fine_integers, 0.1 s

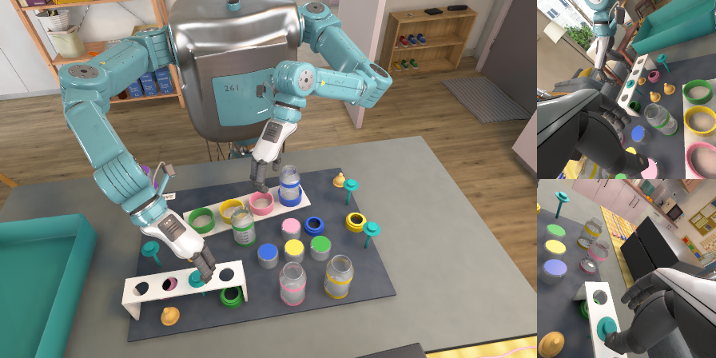R 697 -221 154, 0 0 -100, 80 60 0, 51, tips 15 14 124, 21 79 125, 4 80 125. L 549 -29 199, 0 0 -100, -73 69 1, 53, tips 15 -13 124, 21 -81 126, 4 -81 125. Base. Camera 1061 -136 734, -68 14 -72, 25 97 -5
69650,-22104,15352,-14100,-28051,-26,5085,1532,1364,12441,2145,7916,12527,393,7981,12501,54853,-2866,19858,12442,-28834,-90,5328,1530,-1288,12449,2101,-8108,12556,425,-8124,12535,0,0,0

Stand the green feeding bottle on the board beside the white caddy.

70100,-22695,14597,-14348,-28005,-14,5124,1535,1287,12437,2140,7990,12527,397,7988,12497,56330,-7889,17915,10912,-29420,-29,5307,1533,-1255,12451,2101,-8118,12507,422,-8080,12532,5,0,0
